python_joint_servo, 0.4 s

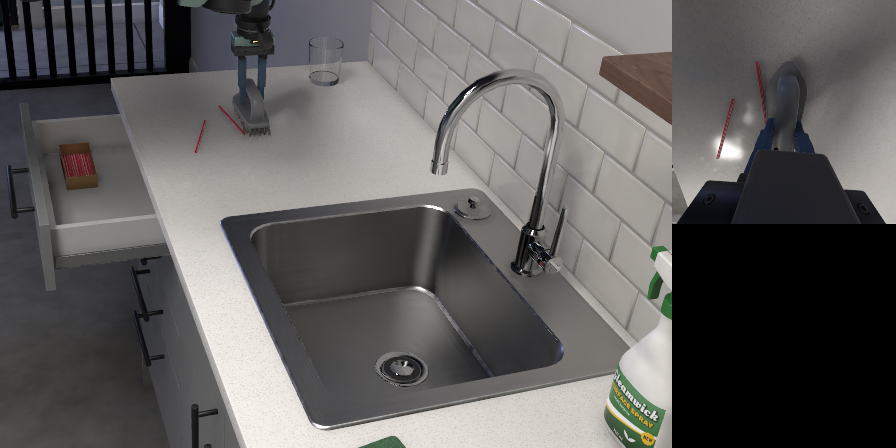R joints 16 86 -104 87 86 -75 -15, 475 214 969, 1 0 -100, 100 -5 1, 25. Torso joints 699. Camera -10 -1503 1764, 32 79 -52, 94 -33 7
arm.servo_j([0.276, 1.498, -1.822, 1.518, 1.503, -1.312, -0.256])
arm.gripper.move(0.025)
torso.move(0.699)

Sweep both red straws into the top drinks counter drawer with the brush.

arm.servo_j([0.336, 1.523, -1.844, 1.772, 1.467, -1.311, -0.061])
arm.gripper.move(0.000)
torso.move(0.694)
